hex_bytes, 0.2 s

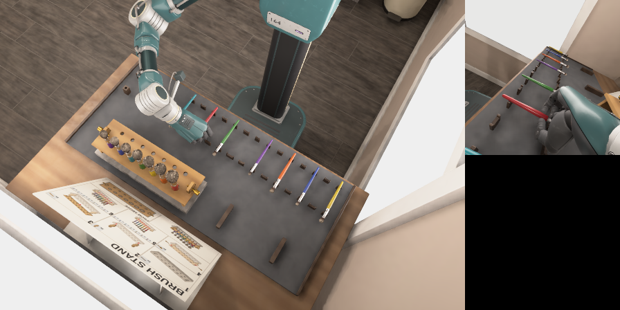R -41 1063 514, 18 97 19, 84 -6 -54, 1, tips 18 34 106, 19 55 108, 6 44 69, -10 41 61, -21 40 56. Base. Camera 1083, 5 92 38, 100 -6 0

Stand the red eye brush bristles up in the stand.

80B8037C4800800800FFD800800800800800800800800800800800800800800800800800800
